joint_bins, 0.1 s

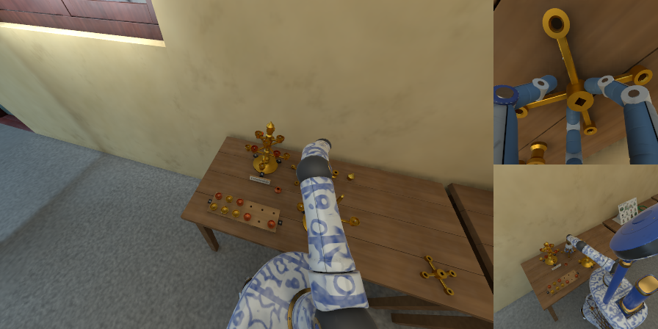R joints -30 75 -37 60 48 52 -37, 676 144 30, 11 5 -99, 89 43 12, 37, tips 0 -34 147, 21 8 145, -21 8 145. Torso joints 546. Base. Camera 9 185 829, 57 28 -78, 44 -90 0

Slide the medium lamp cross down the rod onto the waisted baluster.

127 119 128 136 125 129 124 40 128 128 128 128 128 128 128 128 128 128 128 128 128
